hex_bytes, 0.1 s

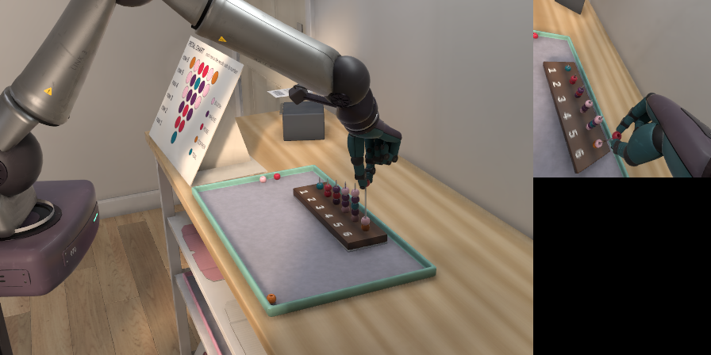R 153 468 1087, -1 100 0, 55 0 84, 4, tips 15 33 124, 16 58 126, 7 45 64, -10 42 56, -22 41 51. Camera 598, -2 39 92, 100 5 0

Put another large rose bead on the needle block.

800801808800800800FF4800800800800800800800800800800800800800800800
